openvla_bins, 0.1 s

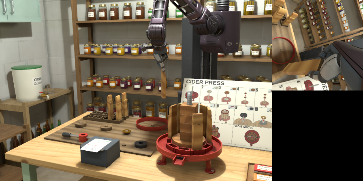R 121 -102 1365, 33 91 24, -12 -21 97, 18, tips 12 18 104, 12 60 105, 6 38 52, -9 36 47, -18 35 43. Base. Camera 526, -2 -98 -22

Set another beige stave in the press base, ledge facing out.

128 128 122 130 111 127 9 128 128 128 128 128 128 128 128 128 128 128 128 128 128 128 128 128 128
